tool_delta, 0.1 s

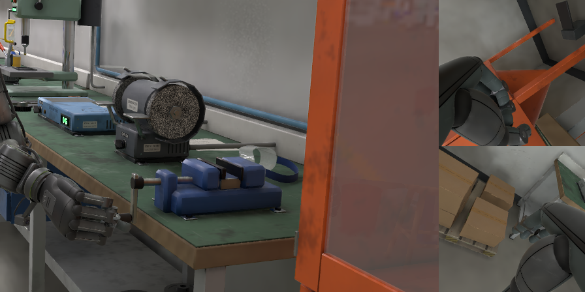R -1093 267 764, 0 100 0, 34 0 -94, 114, tips 18 -13 147, 25 124 148, 5 125 149, -15 125 145, -33 123 122. L -151 389 1283, 95 22 21, -17 -20 96, 0, tips 24 -31 148, 23 -37 107, 6 -39 106, -10 -36 101, -23 -39 94. Camera 1212, 1 17 99, 100 -6 0

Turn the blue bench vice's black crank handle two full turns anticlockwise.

R500500500500500500500 L495504492496478510501t500500500i500501500m500500500r500500501l502500500
